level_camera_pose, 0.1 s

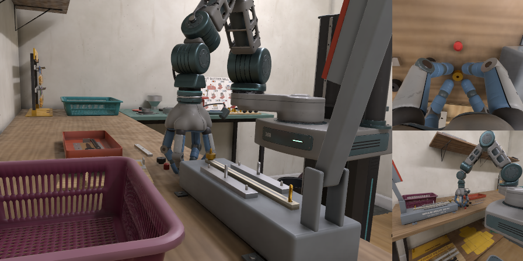R -14 211 768, 0 100 0, -36 0 -93, 29, tips 0 -24 157, 24 0 157, 0 24 158, -24 0 157. Camera 230, 1 15 99, 100 -3 0
R496553442500600500464500407029t500500500i500500500m500500500r500500500

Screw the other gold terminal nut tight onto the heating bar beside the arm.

R496553442500600500464500407020t500503500i497500500m500495499r503500500
